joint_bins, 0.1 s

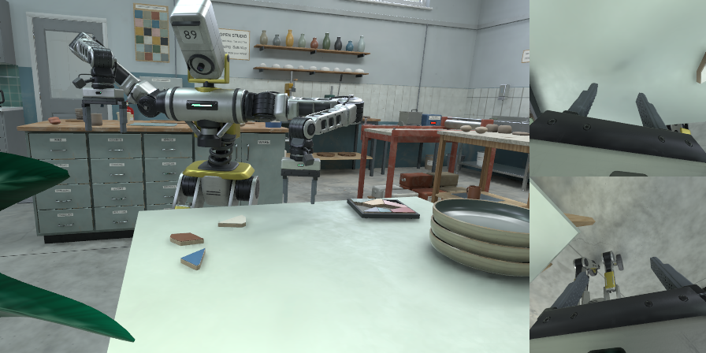R joints -17 131 32 125 -52 76 -132, 325 -240 240, 0 0 -100, 0 -100 0, 110. L joints 109 88 -120 122 -96 81 39, 323 379 58, -1 1 -100, 9 -100 -1, 69. Torso joints 313. Base. Camera 1323 450 341, -96 -17 -21, -18 98 3

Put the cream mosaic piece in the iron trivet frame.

128 128 128 128 128 128 128 255 123 106 131 123 132 122 126 160 128 128 128 128
